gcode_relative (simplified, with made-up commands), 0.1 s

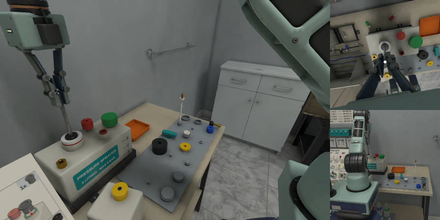R 638 133 1060, -1 -1 -100, 8 -100 1, 9. Base. Camera 224 315 1232, 44 -76 -47, -86 -51 3

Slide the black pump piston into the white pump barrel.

G91 G1 X-0.1 Y0.2 Z-12.5 A0.0 B0.0 C0.0 S0.0
